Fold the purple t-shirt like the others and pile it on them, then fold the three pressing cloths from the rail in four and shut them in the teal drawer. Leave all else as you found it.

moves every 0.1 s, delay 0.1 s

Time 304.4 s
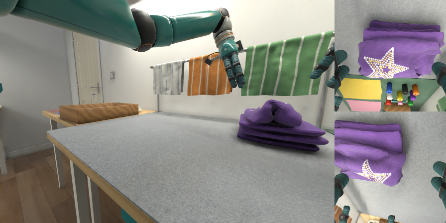C508 R587491316484591538445524420115t500433646i512565647m488565647e623459227 L562493355528594481556500583115t500567646i512435647m488435647e481460336 E534508

E448495
E416493
E396491
E394491
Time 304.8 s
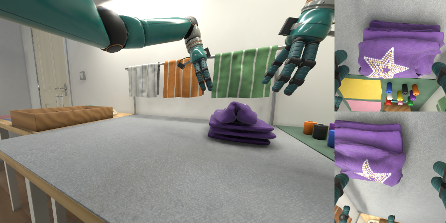C507 R558492338474591532470524408115t500433646i512565647m488565647e617460262 L522493368532594489530500595115t500567646i512435647m488435647e451461326 E518507

E413492
E446495
hold
hold
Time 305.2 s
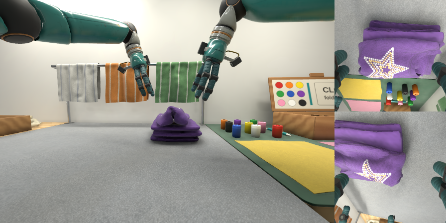C505 R522493350466591523499524403115t500433646i512565647m488565647e602460295 L480494368534594499501500600115t500567646i512435647m488435647e424461307 E501505

hold
hold
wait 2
R493502511497501500500 L507501502500499500500
R486505523494503500500 L514503503
